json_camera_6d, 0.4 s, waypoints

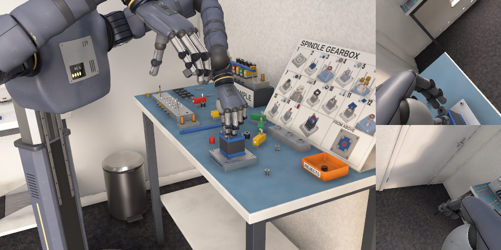R -16 -100 747, 5 92 38, 87 15 -47, 96, tips 15 -12 123, 21 106 124, 4 106 125, -13 107 122, -28 104 102. L 116 19 1153, 5 92 38, -29 -36 89, 18, tips 15 -30 125, 24 -63 126, 7 -63 126, -10 -40 66, -21 -39 59. Base. Camera 575, -5 -92 -38
{"right": {"position": [-0.016, -0.100, 0.747], "rotation": [0.490, -0.358, 0.795, 0.870, 0.145, -0.471], "gripper": 0.096, "thumb": [0.015, -0.012, 0.123], "index": [0.021, 0.106, 0.124], "middle": [0.004, 0.106, 0.125], "ring": [-0.013, 0.107, 0.122], "little": [-0.028, 0.104, 0.102]}, "left": {"position": [0.116, 0.019, 1.153], "rotation": [-0.955, 0.156, -0.254, -0.294, -0.355, 0.887], "gripper": 0.018, "thumb": [0.015, -0.030, 0.125], "index": [0.024, -0.063, 0.126], "middle": [0.007, -0.063, 0.126], "ring": [-0.010, -0.040, 0.066], "little": [-0.021, -0.039, 0.059]}, "base": [0.000, 0.000, 0.000]}

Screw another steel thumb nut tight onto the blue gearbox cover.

{"right": {"position": [-0.015, -0.100, 0.748], "rotation": [0.490, -0.358, 0.795, 0.870, 0.145, -0.471], "gripper": 0.096, "thumb": [0.015, -0.012, 0.123], "index": [0.021, 0.106, 0.124], "middle": [0.004, 0.106, 0.125], "ring": [-0.013, 0.107, 0.122], "little": [-0.028, 0.104, 0.102]}, "left": {"position": [0.118, 0.019, 1.153], "rotation": [-0.649, 0.324, -0.689, -0.759, -0.217, 0.613], "gripper": 0.018, "thumb": [0.015, -0.030, 0.125], "index": [0.024, -0.062, 0.126], "middle": [0.007, -0.062, 0.126], "ring": [-0.010, -0.040, 0.065], "little": [-0.021, -0.039, 0.059]}, "base": [0.000, 0.000, 0.000]}
